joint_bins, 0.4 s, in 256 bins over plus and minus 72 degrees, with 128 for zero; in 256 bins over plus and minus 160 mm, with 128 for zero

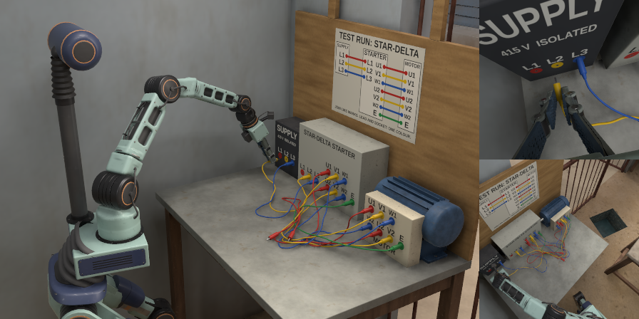R joints -43 41 -20 77 6 36 16, 668 327 80, 49 10 -87, 19 -98 -1, 12. Torso joints 214. Base. Camera -119 -1635 949, 29 88 -38, 95 -32 -1

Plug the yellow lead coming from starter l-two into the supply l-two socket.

133 132 130 120 130 132 126 0 128 128 128 128
